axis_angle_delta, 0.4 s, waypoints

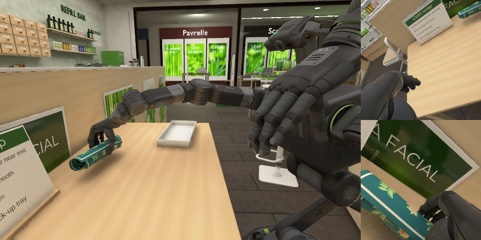R 813 -125 58, 17 -6 -98, 93 -33 18, 43, tips 18 13 125, 21 72 126, 4 71 126, -13 69 122, -27 65 110. L 429 340 238, 0 0 -100, -100 0 0, 96, tips 15 12 123, 21 -106 124, 4 -106 125, -13 -107 122, -28 -104 102. Base. Camera 649 594 350, -18 -95 -26, -98 19 -1

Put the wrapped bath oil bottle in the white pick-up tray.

right position: -7.6 -2.3 2.9; rotation: 0.47 -0.01 0.88 1.1; gripper: 2.9; thumb: 0.0 3.5 -0.9; index: -0.1 -1.9 -0.5; middle: 0.1 -1.1 -0.3; ring: 0.0 -0.5 -0.1; little: 0.0 0.0 0.0
left position: 0.0 0.0 0.0
base: 0.0 0.0 0.0
